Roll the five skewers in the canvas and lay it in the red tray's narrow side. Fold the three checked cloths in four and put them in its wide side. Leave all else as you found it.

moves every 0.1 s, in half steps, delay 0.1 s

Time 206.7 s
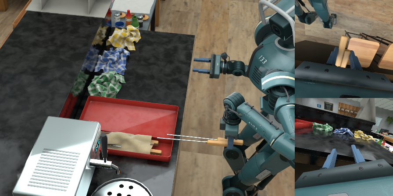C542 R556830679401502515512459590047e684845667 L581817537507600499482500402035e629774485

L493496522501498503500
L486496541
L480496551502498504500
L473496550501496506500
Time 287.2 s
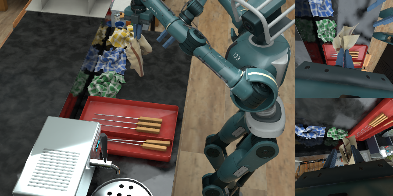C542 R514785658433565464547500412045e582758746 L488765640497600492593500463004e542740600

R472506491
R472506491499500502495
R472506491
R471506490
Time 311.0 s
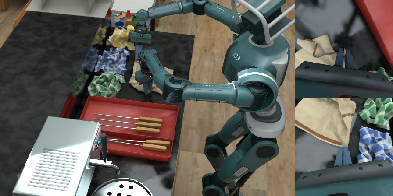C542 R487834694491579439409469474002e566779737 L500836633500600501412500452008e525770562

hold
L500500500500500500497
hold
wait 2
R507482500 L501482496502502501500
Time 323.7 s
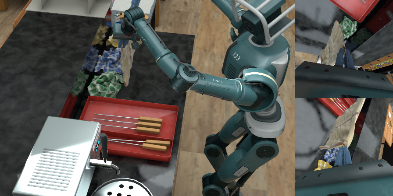C542 R481763694465574443434437459002e569751734 L471763624474588539404480481006e532746553

R493502503 L493504500
R497504501 L497506501
R504508501501498498500 L504508498499500497500
R512514501501496498500 L511512498501500496500
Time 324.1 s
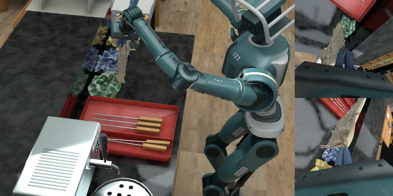C542 R479763694464574443435436458002e568751733 L469763624473588539404479482006e531746554

R520522499501494498500 L519520496499500494500
R527528496501494498500 L528528495499500494500
R535532495501494498500 L534534492499500494500
R541538494503494499500e533512530 L540538491499500494500e504512462
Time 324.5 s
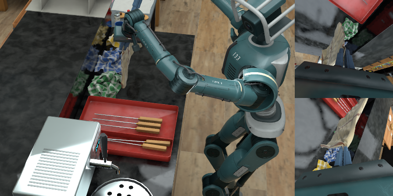C542 R483767694467575442436437455002e571753737 L473767623477589538403482482006e531749551

R543542493503496499500 L543542493499500494500
R543542493501496498500 L544542492500500493500
R542542495501494498500 L542544492500500493500
R541542494502494497500 L539542493500500493500
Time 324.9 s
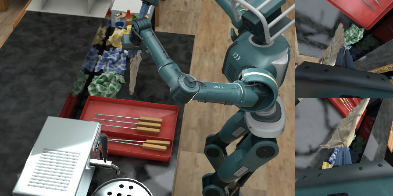C542 R492775692470576442438438452002e578757743 L482776622480590538403486482006e532752543

R538542494502494497500 L537540491497500493500
R535542495501494498500 L536542493497500493500
R534542496501494498500 L535542495500500493500
R534544496501494498500 L533544494500500493500e506514477
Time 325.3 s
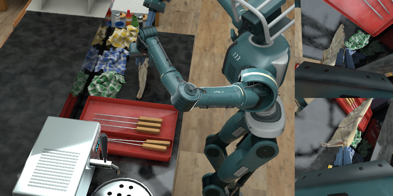C542 R501784691473577442439440449002e584761748 L490785621484592537402490482006e533756537

R533546494501494498500 L533546494497500493500
R533546494501494498500 L533544494499500494500
R535546495501494498500 L534546492500500493500
R535546495501494498500e527510511 L534546492500500493500
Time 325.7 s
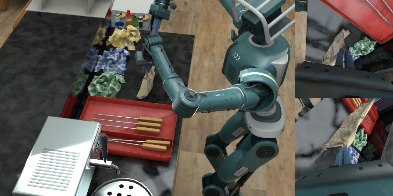C542 R508794690477577441441441446002e589766751 L498794620488592536402495482006e534760533

R534544496502494497500 L533544494499500494500
R534544496501494498500 L535544495497500493500
R534544496501494498500 L535542495497500493500
R535542495501494498500 L533542494499500494500
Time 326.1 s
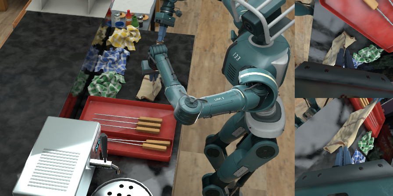C542 R516804689480578440443442443002e595768753 L505805618493593536402499482006e535765529

R535540495501494498500 L534540492500500493500
R535540495499494497500 L537538491500500493500e507510486
R538538494499494497500 L539538493499500494500
R539538495501494498500 L539538493499500494500
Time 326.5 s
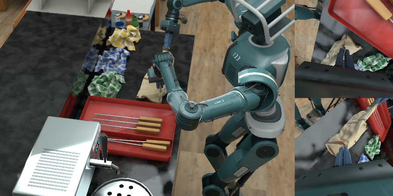C542 R523813688484578440444442440002e599772755 L513814617497593535402504482006e536768526

R538538494501496498500 L539538493499500494500
R538538494501496498500 L538536494499500494500
R537534496501494498500 L536534493499500494500
R535532495499494497500 L533532494499502494500
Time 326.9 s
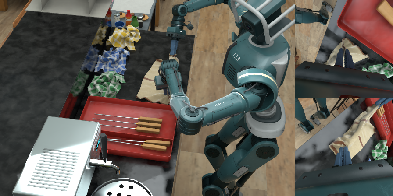C542 R532822686487579440446443438002e605775756 L522822616501594535402508481006e537772524

R529530496499496497500 L531530494499500494500
R527528496501496498500 L528526495499500494500
R524524497 L525522495
R521520497 L522520496
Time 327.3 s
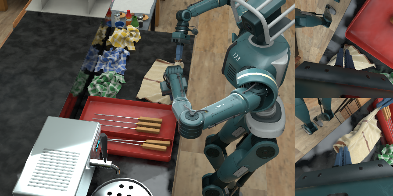C542 R539828685491579439448444436002e609776757 L529829615505594534402511482006e538775522

R518518498 L519518496
R518516498 L517516497
R516514498 L514516497
R513512499 L512514496
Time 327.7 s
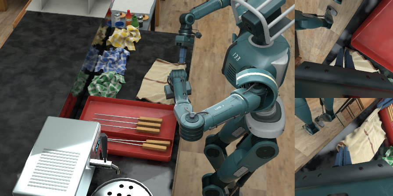C542 R543833685491579439448444436002e612777757 L533833614505594534402512482006e539777521

R507508500 L507506497
hold
hold
hold
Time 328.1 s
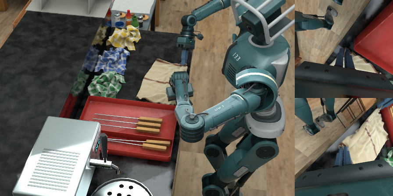C542 R545834684491579439448444436002e613778757 L535835614505594534402512482006e539778521

R500500500500498500510
R500502500500498500516 L500500500
R500502500500500500500
hold
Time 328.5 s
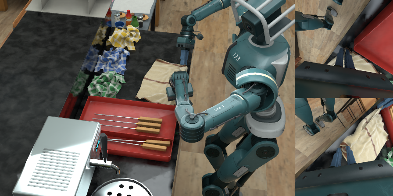C542 R545834684491579439448444435018e613778757 L535834614505594534402512482006e539778521

hold
hold
R503490517501500498507
R506478531501500498513
R506470531
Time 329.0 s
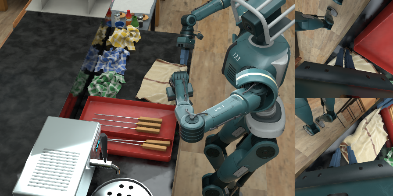C542 R545834686491579439448444435025e614778757 L535835614505594534402512482006e539778521

R504470522502498501505
R498472513511494502500
R494474508522490503506
R488476507527486504500
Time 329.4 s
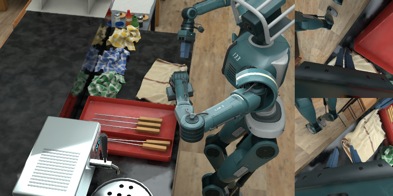C542 R546827691492581442450446433036e617777757 L535835614505594534402512482006e539778521

R482476505527484504505e456482497
R473476504525486505500e450478495
R468476505525486505506e445476492
R462476503525486502500 Le498492499
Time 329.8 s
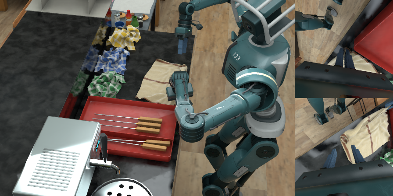C542 R542822692494591458460459418047e608773757 L535834614505594534402512482006e539778521

R456476501527486504506
R451476498527484504500
R446476495525484505506
R437476489525486505500
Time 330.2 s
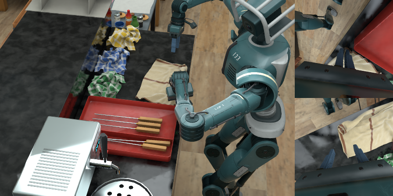C542 R532816692495597476471476408059e594767753 L535834614505594534402512482006e539777521

R434476487525486505505
R427476482527486504500
R430478479525488505500
R457488485515492503500
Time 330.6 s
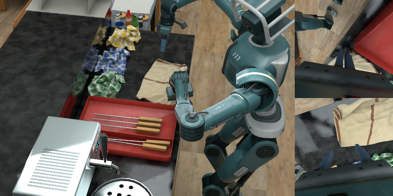C542 R517811689493600495482494402070e576761743 L535834614505594534402512482006e539777521

R486496495
hold
hold
hold
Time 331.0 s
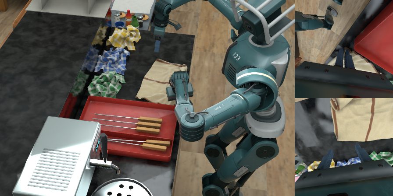C542 R512809687492600501486500401070e571759739 L535834614505594534402512482006e539777521

hold
L500500500500500500510
L500502500500500500505
L500504500500500500516
hold
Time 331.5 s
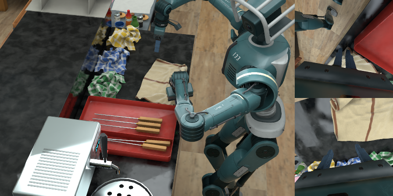C542 R512809687492600501486500401070e571759739 L535835614505594534402512482011e539777521

L500502500
L500502500
hold
hold
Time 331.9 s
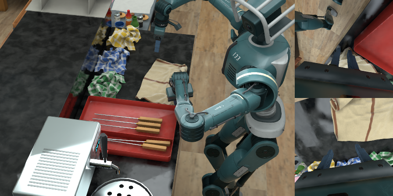C542 R512809687492600501486500401070e571759739 L535835614505594534402512482022e539777521

R500504500 L500478493500500500504
R501508503499500497496e498494496 L502458487500500500508
R502510504499500494500e498494496 L505456486
R501510503501500496497e497502498 L503464492500498500500
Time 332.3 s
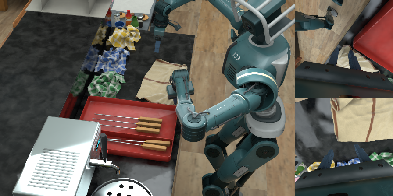C542 R512811688493600501486500401066e571759739 L535829612505594534402512482030e540775519

R502512501501500496500 L502474497500488500500
R502512504498500496500 L503482502499476502503
R502514504498500496500 L504486508498470503500
R502514504499500494496 L505488511496470502500
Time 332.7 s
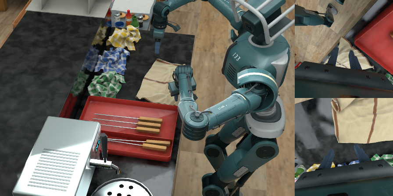C542 R512813688497600500486500401064e570760739 L536824612500594534405511470033e541772518

R502514504 L505488513497472501500
R502514504501500496500 L505488518499472502500
R502516504501500496500 L506490523498470503500
R502516504499500494497 L506490526498470503504
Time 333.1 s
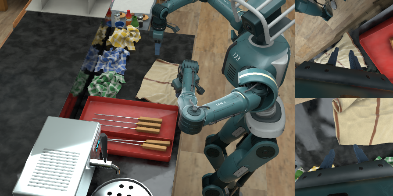C542 R513816689500600500486500401060e570761739 L537821616491595531414509449033e538769522

R501516506 L507490532498472503500
R501516506499500497497 L508492534499472502505e477472555
R501516506499500494500 L509492540499470502500e476472564
R502514504499500494500 L510492543498470503500
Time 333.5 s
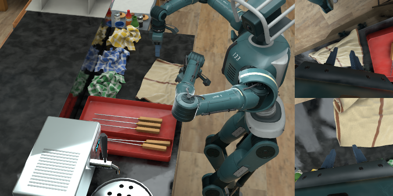C542 R513820690503600500486500401054e569763739 L539819623483595527427506431038e533764533

R502516504 L511494548498470503500
R502516504499500497497 L511494551498470503503
R502514504499500494500 L512494557499472504500
R502512504499500494497 L512494561501472503500
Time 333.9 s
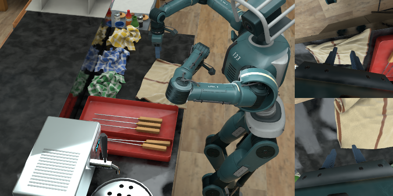C542 R514823691507600499486500401051e569764739 L541818634475595520445503417041e528759551

R502514504499500494500 L514496565499470502500
R502514504 L515496571498470503500
R501512503499500497500 L516498576498470503500e515482602
R501510503499500494496 L516498579501472503504
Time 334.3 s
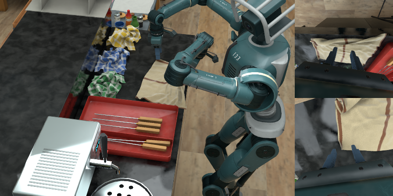C542 R514826692510599498486500401048e568766738 L544817649470594513465501406041e527756572

R502508501 L516498583499472504500
R502508501499500497500 L517498582499474504500
R502506504499500497500 L511500551501484503500
L503500517
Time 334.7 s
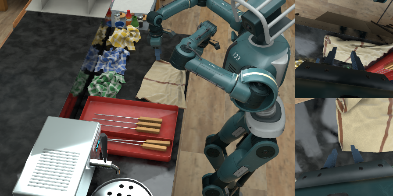C542 R514828692513599498486500401044e567767738 L548817667466594505485500401045e533755595

hold
hold
hold
hold
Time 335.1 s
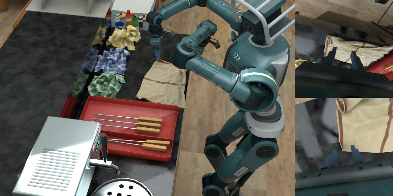C542 R514828692514599498486500401044e567767738 L547816667466594505486500401045e534755597

hold
R498502499 L498508518
R500506500 L497514537
R500510500 L497518544
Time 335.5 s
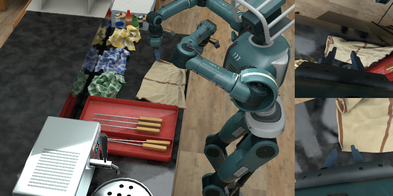C542 R514828692514599498486500401044e567767738 L547818670466594505485500401045e534756598

R500510500 L495518540
R500508500 L495518535
R500508500 L496518531
R500510500 L494518527
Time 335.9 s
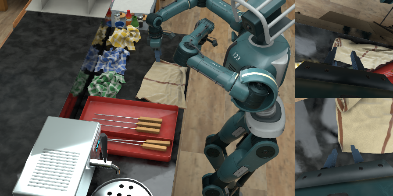C542 R514830692514599498486500401044e567768738 L546822678466594505485500401045e537759606

R500510500 L493520522
R500510500 L493520514e507506512
R500510500 L493520510
R500510500 L491520506
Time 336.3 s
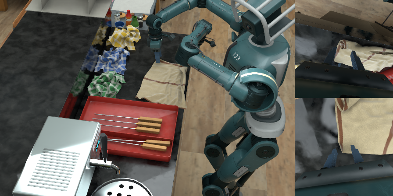C542 R514833692514599498486500401044e567769738 L544826682466594505485500401045e539762609

R500510500 L491520503
R500512500 L492520502
R500512500 L493522500
R500512500 L493524500
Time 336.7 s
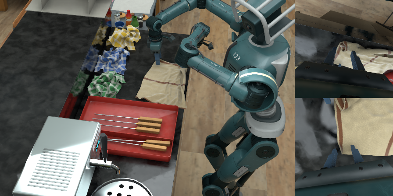C542 R514835692514599498486500401044e567770738 L543830683466594505486500401045e539764610

R500510500 L493522503
R500506500 L496512502
hold
hold
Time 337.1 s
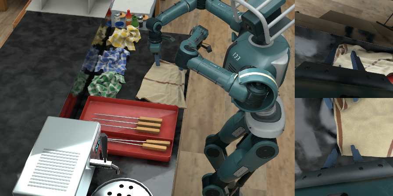C542 R514837692514599498486500401044e567771738 L541834683466594505485500401045e539766610

R500500500500500500495 L500500500500500500495
hold
L500500500500500500496
hold
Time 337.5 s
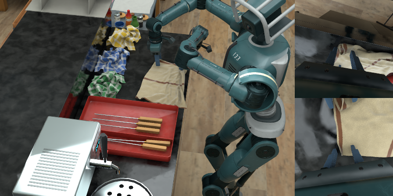C542 R514837692514599498486500401044e567771738 L541834683466594505485500401037e539766610

hold
hold
R500500500500500500497
hold
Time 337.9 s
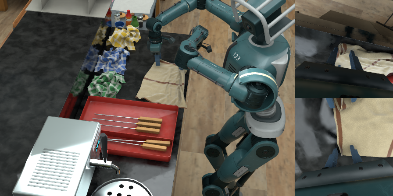C542 R514837692514599498486500401036e567771738 L541834683466594505485500401036e539766610

R500500500500500500495 L500500500500500500495
hold
L500500500500500500497
hold
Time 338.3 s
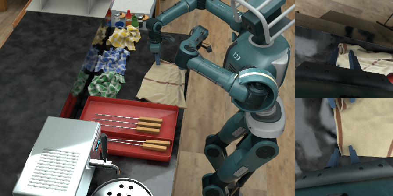C542 R514837692514599498486500401031e567771738 L541834683466594505485500401028e539766610

hold
hold
R500500500500500500495 L500500500500500500495
hold
R500500500500500500496 L500500500500500500497
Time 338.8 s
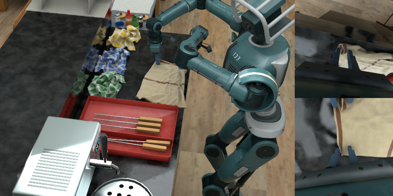C542 R514837692514599498486500401026e567771738 L541834683466594505485500401023e539766610

hold
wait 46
R500500500500500500495 L500500500500500500495
hold
hold
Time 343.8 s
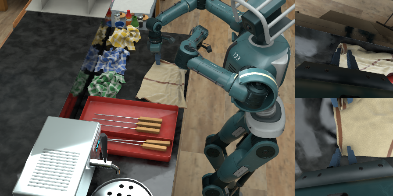C542 R514837692514599498486500401022e567771738 L541834683466594505485500401017e539766610

L500500500500500500497
hold
hold
hold
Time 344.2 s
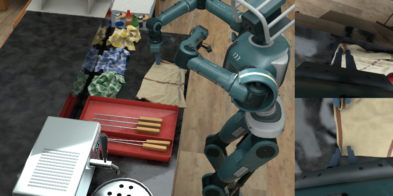C542 R514837692514599498486500401020e567771738 L541834683466594505485500401013e539766610

R500500500500500500497
hold
L500500500500500500503
R500500500500500500496 L500500500500500500497
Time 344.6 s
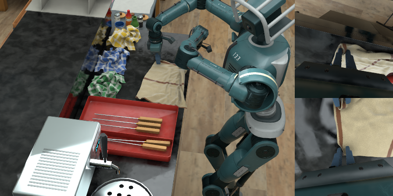C542 R514837692514599498486500401014e567771738 L541834683466594505485500401013e539766610

hold
R500500500500500500497
L500500500500500500497
R500500500500500500506
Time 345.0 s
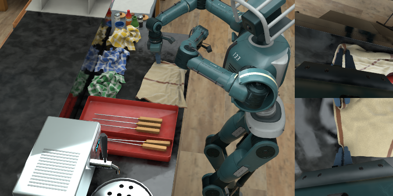C542 R514837692514599498486500401003e567771738 L541834683466594505485500401009e539766610

L500500500500500500505
hold
hold
R500500500500500500497 L500500500500500500497
hold
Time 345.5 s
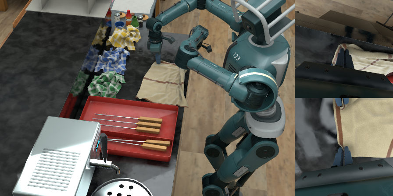C542 R514837692514599498486500401007e567771738 L541834683466594505485500401004e539766610

L500502500500500500497
hold
hold
L500500500
L500500500500500500505
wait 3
R496496502 L499500502499500497500
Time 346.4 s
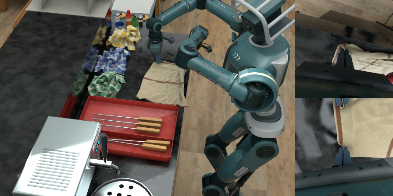C542 R514837692514599498486500401002e567771738 L541834683466594505485500401003e539766610

R492492502 L499500502499500494500
R487492501
R487496501e493492493 L502502501501500496500
R486498503501500503500 L502502501499500494500
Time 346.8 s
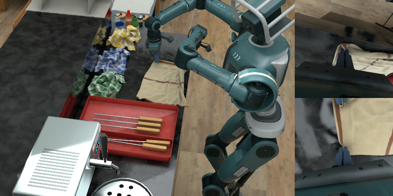C542 R512836693514599498486500401002e566770737 L541834683468595505485500401003e539767610

R483500503501500506500 L501500503499500494500
R481500504501500506500
R479500503501500506500 L501500503501500496500
R478500504502500508500 L501500503499500494500
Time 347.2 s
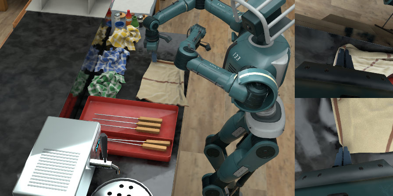C542 R509835693511599498486500401002e565770736 L541834684471596505485500401003e538768610

R477500506502500508500 L501502503499500494500
R474500506501500506500 L503502502499500494500
R471500504500500507500 L506502502499500494500
R468498505502500508500 L509502501497502493500
